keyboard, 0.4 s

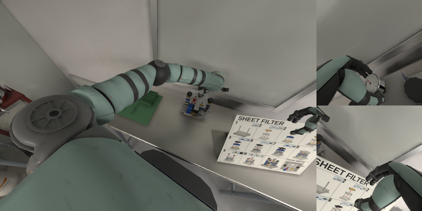R 468 337 161, 0 100 0, 53 0 85, 43, tips 12 12 104, 18 67 105, 3 67 106. L 282 506 478, 1 100 0, -6 0 -100, 48, tips 13 -10 105, 18 -71 105, 4 -70 105. Base. Head 33 54. Camera 673, 0 81 59, 100 0 0

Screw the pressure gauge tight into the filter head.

L> d1 q10 x14 thumb 0 -3 0 index 0 4 0 middle 0 5 0
